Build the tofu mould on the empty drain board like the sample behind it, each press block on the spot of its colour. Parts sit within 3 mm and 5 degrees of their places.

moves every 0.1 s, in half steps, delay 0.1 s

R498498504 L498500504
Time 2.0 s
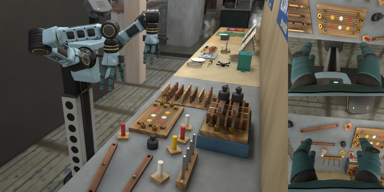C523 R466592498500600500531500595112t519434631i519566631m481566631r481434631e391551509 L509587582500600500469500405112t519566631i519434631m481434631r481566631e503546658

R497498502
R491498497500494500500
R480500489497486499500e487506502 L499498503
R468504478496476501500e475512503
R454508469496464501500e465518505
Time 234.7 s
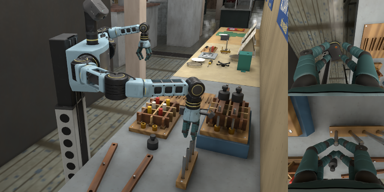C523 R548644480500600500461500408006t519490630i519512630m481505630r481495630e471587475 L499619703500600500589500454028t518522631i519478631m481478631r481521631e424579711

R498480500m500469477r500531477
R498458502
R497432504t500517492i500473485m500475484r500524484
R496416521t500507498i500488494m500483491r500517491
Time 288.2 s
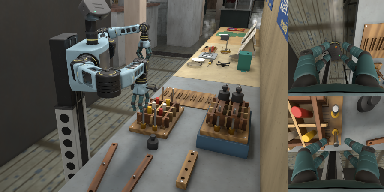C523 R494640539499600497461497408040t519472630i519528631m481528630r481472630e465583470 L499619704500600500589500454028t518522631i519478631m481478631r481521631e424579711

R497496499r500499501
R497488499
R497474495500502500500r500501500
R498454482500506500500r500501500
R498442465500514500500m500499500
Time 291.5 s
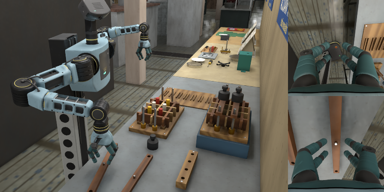C523 R457662463500600500402500518042t519471631i519529631m481529631r481470631e383593475 L499619703500600500589500454028t518522631i519478631m481478631r481521631e425579711

hold
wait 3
R502500499
hold
hold
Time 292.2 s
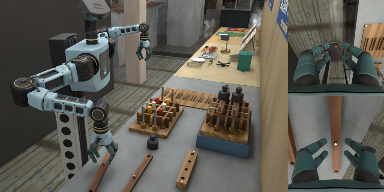C523 R456662464500600500402500517042t519471631i519529631m481529631r481470631e383593475 L499619703500600500589500454028t518522631i519478631m481478631r481521631e425579711

hold
R502510499
R502520499
R502534499
R502544499
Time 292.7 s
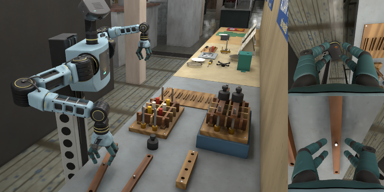C523 R457663463500600500402500517042t519471631i519529631m481529631r481470631e383593475 L499619703500600500589500454028t518522631i519478631m481478631r481521631e425579711

R500542500
R500532500
R499518498
hold
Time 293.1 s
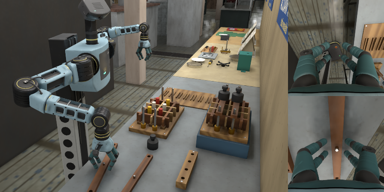C523 R457669463500600501402500517042t519471631i519529631m481529631r481470631e385592473 L499618703500600500589500454028t518522631i519478631m481478631r481521631e425579711

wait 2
R498500501
hold
Rt500505500i500494500m500494500r500506500
R500500500t500511500i500488500m500488500r500512500
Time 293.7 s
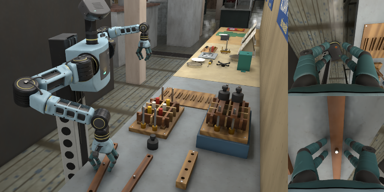C523 R457671463500600500402500517041t519471631i519529631m481529631r481471631e385592473 L499619703500600500589500454028t518522631i519478631m481478631r481521631e425579711

Rt500511500i500488500m500488500r500512500
Rt500502500i500495499m500495499r500505499
Rt500508497i500485494m500485494r500514494
Rt500517492i500472486m500472486r500527487
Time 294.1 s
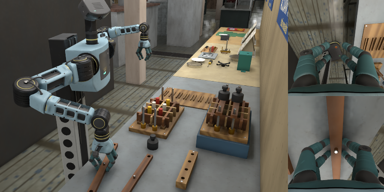C523 R457671463500600500402500517025t519479631i519521631m481521631r481479631e385592473 L499619703500600500589500454028t518522631i519478631m481478631r481521631e425579711

R500498500t500523489i500467481m500466481r500534481
R500486500i500468482m500467482r500533482e493504504
R500470500e488504508
R501440502t500520491e482504512
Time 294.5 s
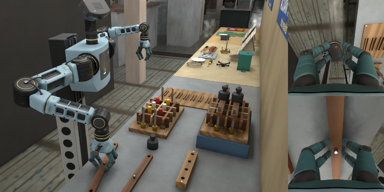C523 R457670463500600500402500517021t519481629i519519630m481519630r481481630e385592473 L499618703500600501589500454028t518522631i519478631m481478631r481521631e425579711

R504410507e488502511
R513384513e493500504
R523370523e506500494
R535368537500502500500e525500480
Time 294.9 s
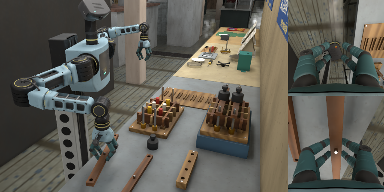C523 R458656464500600500402500518021t519481629i519519630m481519630r481481630e383593475 L499618703500600501589500454028t518522631i519478631m481478631r481521631e425579711

R548372550500504500500e549498465
R561384565501504502500e570494450
R571398577501506502500e596488442
R579414589501506502500
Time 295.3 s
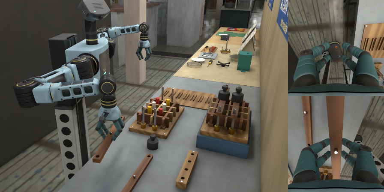C523 R465638471500600500402501519021t519481629i519519630m481519630r481481630e389593471 L499619703500600501589500454028t518522631i519478631m481478631r481521631e425579711

R585430597501506502500
R589444604501506502500
R591456610501508502500
R591468617501508502500
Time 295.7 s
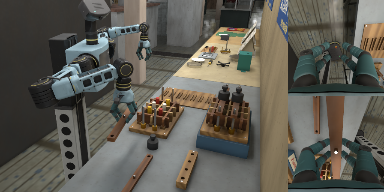C523 R479625487499600500403499523021t519481629i519519630m481519630r481481630e407589462 L499618703500600501589500454028t518522631i519478631m481478631r481521631e425579711

R590478620503508501500
R588486624502508499500
R587492625502508499500e657464525
R583496627502508499500
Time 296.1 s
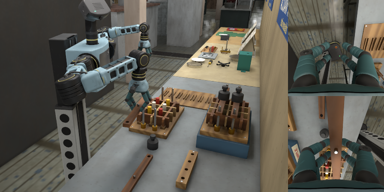C523 R494622505499600500404499527021t519481629i519519630m481519630r481481630e433583459 L499619703500600501589500454028t518522631i519478631m481478631r481521631e425579711

R580498629502508499500
R577498629502508499500
R577500632502508499500
R572500632502508499500
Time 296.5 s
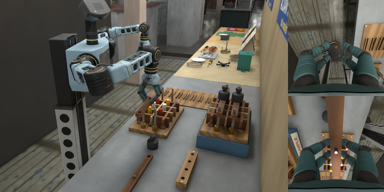C523 R507621525498600500405498531021t519481629i519519630m481519630r481481630e456578466 L499619703500600501589500454028t518522631i519478631m481478631r481521631e425579711

R572500635502508499500e616480598
R567502636502508499500e605480605
R564506635502508499500
R559516627502508499500
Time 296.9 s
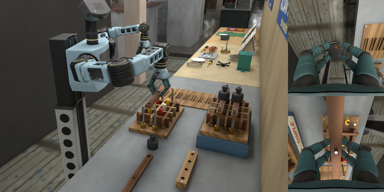C523 R519621546497600500406498535021t519481629i519519630m481519630r481481630e476575481 L499619704500600501589500454028t518522631i519478631m481478631r481521631e424579711

R551526615502508499500
R538538588
R524548561
R512546533
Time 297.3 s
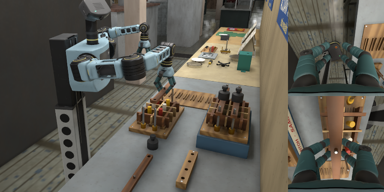C523 R527626563497600500408497538021t519481629i519519630m481519630r481481630e487575497 L499619704500600500589500454028t518522631i519478631m481478631r481521631e424579711

R506536516
R501522504
hold
R497504499
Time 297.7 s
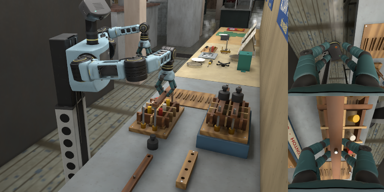C523 R528631566497600501408497539021t519481629i519519630m481519630r481481630e489577500 L499619703500600500589500454028t518522631i519478631m481478631r481521631e424579711

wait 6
R496498498
hold
hold
hold
R495500496501500497500
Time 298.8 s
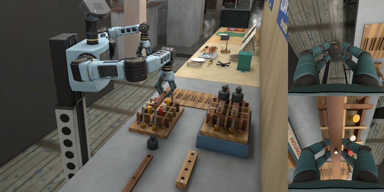C523 R528632566498600501408498539021t519481629i519519630m481519630r481481630e489578500 L499619704500600500589500454028t518522631i519478631m481478631r481521631e424579711

R495502496501500494500
R495504496
R495506496
R496506498
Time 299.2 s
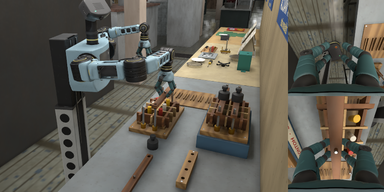C523 R527632566500600501408499539021t519481629i519519630m481519630r481481630e489578499 L499619704500600500589500454028t518522631i519478631m481478631r481521631e424579711

R497506499
R497508499
R497510499
R496512498
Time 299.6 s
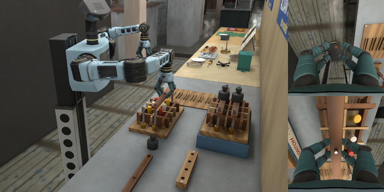C523 R527633566500600501408500539021t519481629i519519630m481519630r481481630e489578499 L499619704500600500589500454028t518522631i519478631m481478631r481521631e424579711

R496514498
R498514497
R499514498
R499514498
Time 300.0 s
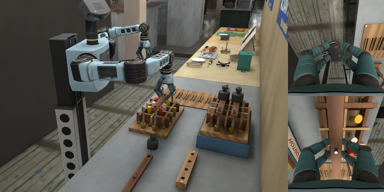C523 R527636566500600501408500539021t519481629i519519630m481519630r481481630e489579499 L499619704500600500589500454028t518522631i519478631m481478631r481521631e424579711

R499514498
R497514499
R496512498
R496512498
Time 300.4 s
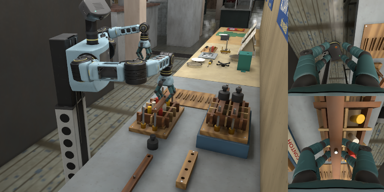C523 R527638566500600501408500539021t519481629i519519630m481519630r481481630e489580499 L499619704500600500589500454028t518522631i519478631m481478631r481521631e424579711

R498514497
R499514498
R499514498
R497512499
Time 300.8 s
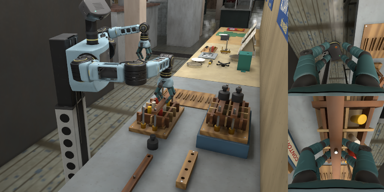C523 R527640566500600501408500539021t519481629i519519630m481519630r481481630e489582499 L499619704500600500589500454028t518522631i519478631m481478631r481521631e424579711

R497512499
R496514498
R496514498
hold
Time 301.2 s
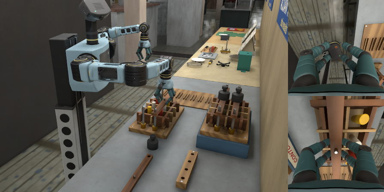C523 R527643566500600501408500539021t519481629i519519630m481519630r481481630e489583499 L499619704500600500589500454028t518522631i519478631m481478631r481521631e424579711

hold
R499500498
hold
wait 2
Rt500510496i500482493m500482493r500517493
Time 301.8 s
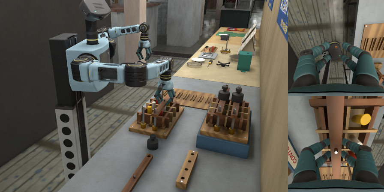C523 R527644566500600501408500539022t519480629i519519630m481519630r481481630e489583499 L499619704500600500589500454028t518522631i519478631m481478631r481521631e424579711

Rt500500501i500501500m500499500r500499500
Rt500498500i500502500m500502500r500498500
Rt500496500i500504500m500504500r500496500
Rt500494500i500507500m500507500r500494500
Rt500493500i500507500m500508500r500493500
Rt500495501i500506501r500495501
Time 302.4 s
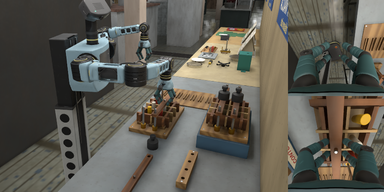C523 R527644566500600501408500539031t519476630i519523630m481523631r481477630e489583499 L499619704500600500589500454028t518522631i519478631m481478631r481521631e424579711

hold
R496492498
R496480498r500499500
R496462491
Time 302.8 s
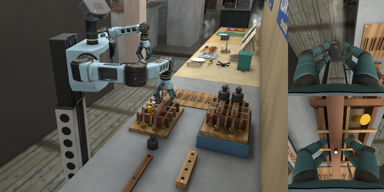C523 R527643566500600501408500539041t519471631i519529631m481529631r481471631e489583499 L499619704500600500589500454028t518522631i519478631m481478631r481521631e424579711

R493442478
R484434451
R472438415
R462452386
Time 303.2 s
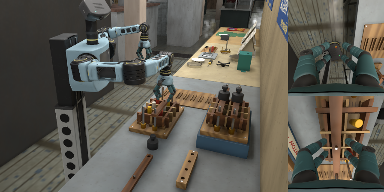C523 R526635562500600501408500539041t519471631i519529631m481529631r481471631e488580496 L499619704500600500589500454028t518522631i519478631m481478631r481521631e424579711

R457468365500502500500
R453482355e409496397
R451492352
R451498352
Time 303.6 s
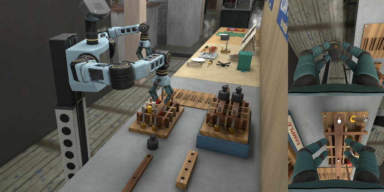C523 R520630541501600502408500539041t519471631i519529631m481529631r481471631e476578481 L499619703500600500589500454028t518522631i519478631m481478631r481521631e424579711

R451500352
R450500350
R450500350
R450502350
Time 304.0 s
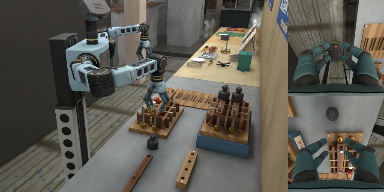C523 R514630521501600502408500539041t519471631i519529631m481529631r481471631e458580467 L499619704500600500589500454028t518522631i519478631m481478631r481521631e424579711

R450504350
R450506350
R452508349
R453512351
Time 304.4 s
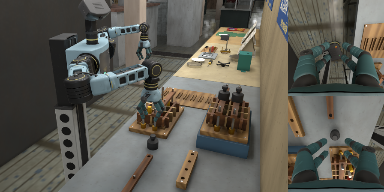C523 R505630495501600502408500539041t519471631i519529631m481529631r481471631e439583460 L499619703500600500589500454028t518522631i519478631m481478631r481521631e424579711

R451518352
R451526352
R452534354
R453546358e441512506
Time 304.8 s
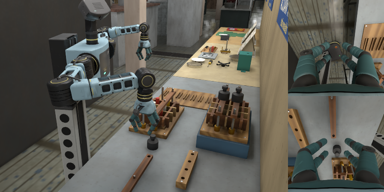C523 R498633472500600502408500539041t519471631i519529631m481529631r481471631e425586459 L499619703500600500589500454028t518522631i519478631m481478631r481521631e425579711

R453560363496500501500e453512505
R459578378e465514505 Le501504502
R465596398
R473602424
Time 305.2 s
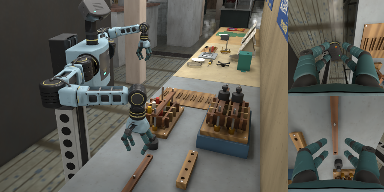C523 R492643452500600502408499539041t519471631i519529631m481529631r481471631e416588460 L499618703500600500589500454028t518522631i519478631m481478631r481521631e425579711

R480600453
R488584475
R492562488
R497538495
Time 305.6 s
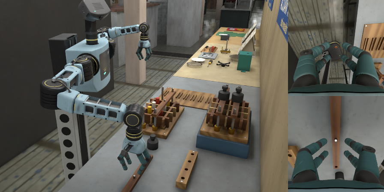C523 R490658444500600501408499539041t519471631i519529631m481529631r481471631e416588460 L499618703500600500589500454028t518522631i519478631m481478631r481521631e425579711

R497520499
hold
hold
hold
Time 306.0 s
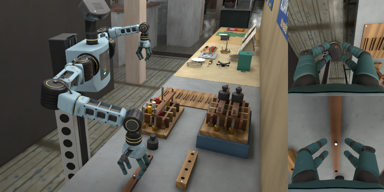C523 R489662444500600500408500539041t519471631i519529631m481529631r481471631e417588459 L499619703500600501589500454028t518522631i519478631m481478631r481521631e425579711

hold
hold
hold
hold
R499500503
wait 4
R499508498
R499518498
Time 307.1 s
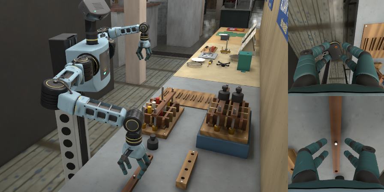C523 R489662444500600500408500539041t519471631i519529631m481529631r481471631e417588459 L499619703500600500589500454028t518522631i519478631m481478631r481521631e425579711

R499534498
R497544499
R499540498
R497532499
